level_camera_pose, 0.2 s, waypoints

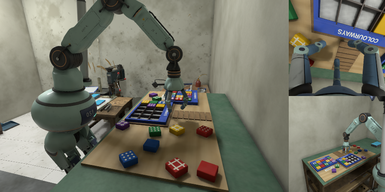R 130 289 745, -1 100 0, 54 0 84, 65, tips 0 -40 147, 35 20 146, -36 21 146. Base. Camera 366, -1 29 96, 100 5 0
R532572436499600500554500584065t500500500i500500500m500500500 B500500500

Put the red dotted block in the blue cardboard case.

R540572426500600499561500580066m499501501
